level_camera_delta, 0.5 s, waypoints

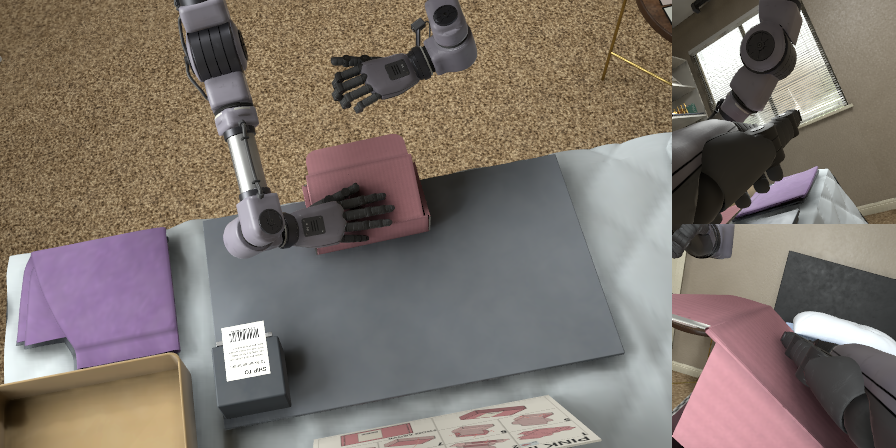R -118 1465 823, 30 86 42, 94 -35 4, 30, tips 56 104 75, 30 144 97, 5 154 102, -20 144 99, -37 90 109. L -92 1366 1038, -67 74 -5, 66 62 43, 0, tips 65 -95 80, 24 -81 105, 5 -85 112, -14 -79 107, -33 -69 91. Base. Camera 2216, -8 87 48, 100 9 0

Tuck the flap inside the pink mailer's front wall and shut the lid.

R500504500491499499500t500500500i500500500m500500500r500501499l499503499 L472549483t500499500i500500500m500500500r500501499l500500500 B500500500
